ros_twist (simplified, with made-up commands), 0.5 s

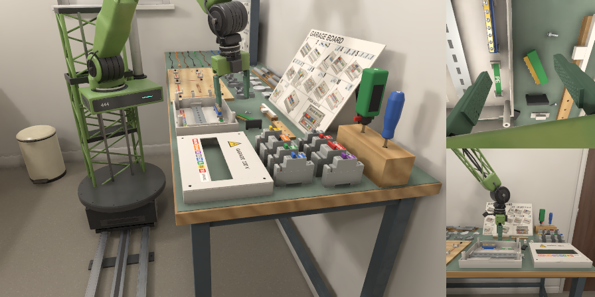R 806 196 76, -1 10 -99, 15 98 10, 92. Base. Camera 1594 -394 377, -73 51 -45, 57 82 0

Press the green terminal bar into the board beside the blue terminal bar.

twist: {linear: {x: 0.036, y: 0.018, z: -0.001}, angular: {x: 0.07, y: -0.13, z: 1.14}}
gripper: {position: 0.092}
cmd_vel: {linear: {x: 0.000, y: 0.000}, angular: {z: 0.000}}
